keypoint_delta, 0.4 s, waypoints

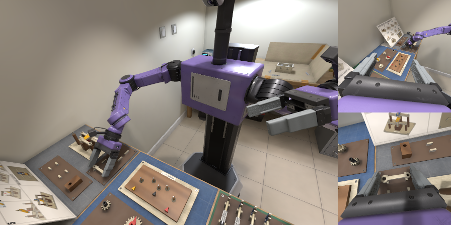R -318 509 368, -40 66 -64, -85 0 53, 81. L 191 211 266, -95 32 0, 10 29 95, 94. Base. Camera 537, -4 57 82, 100 7 0

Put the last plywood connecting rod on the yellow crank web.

R498479503491500505508500495 L500500500 B500500500
